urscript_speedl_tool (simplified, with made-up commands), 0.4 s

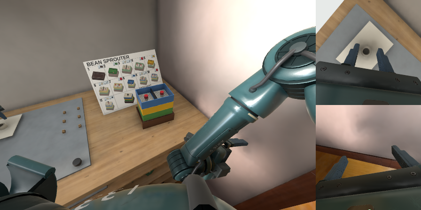R 249 395 184, 91 33 25, 24 -91 33, 110. L -740 422 364, -39 88 27, 55 0 83, 44. Base. Camera 488, 0 67 74, 100 0 0

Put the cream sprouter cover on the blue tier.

right: speedl(in_tool([0.000, 0.000, 0.000, 0.00, 0.00, 0.00]), a=5)
right: rq_move(0)
left: speedl(in_tool([-0.031, -0.003, 0.052, 0.00, 0.00, 0.00]), a=5)
left: rq_move(153)
set_base([0.000, 0.000, 0.000])
